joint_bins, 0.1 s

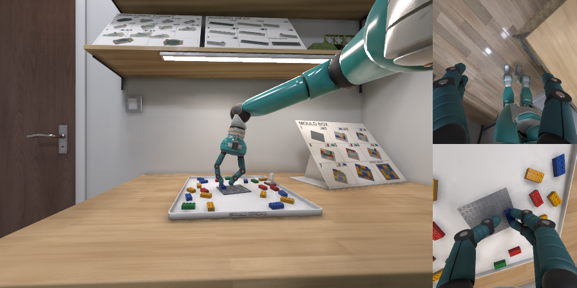R joints 117 106 -103 101 113 -65 -31, 474 -441 38, 10 19 -98, 72 66 21, 16, tips 0 -16 146, 12 18 149, -12 17 148. L joints 138 69 -84 103 -63 95 -26, 471 155 218, 0 0 -100, 0 -100 0, 126, tips 0 75 145, 12 -74 147, -12 -74 147. Torso joints 383. Base. Head -46 0. Camera 159 -65 159, 70 -72 0, -72 -70 0

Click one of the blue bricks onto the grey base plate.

146 115 111 123 120 118 138 32 128 128 128 128 126 127 128 127 127 127 127 128 128 128 128 128 255 128 128 128 128 128 128 128 128 128 129 128 128 128 128 128
